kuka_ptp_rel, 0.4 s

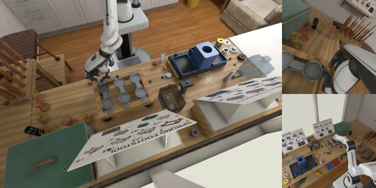R joints 20 33 93 -63 63 97, 623 -338 116, 11 -2 -99, -23 -97 -1, 13, tips 24 42 154, 25 91 157, 9 62 105, -14 57 94, -30 56 84. Torso joints 515. Base. Camera 1149 -249 798, -44 15 -89, 36 93 -2

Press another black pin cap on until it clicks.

PTP_REL {A1 1.06, A2 3.49, A3 -6.32, A4 -0.31, A5 7.41, A6 -9.61}
GRIP(13.2)
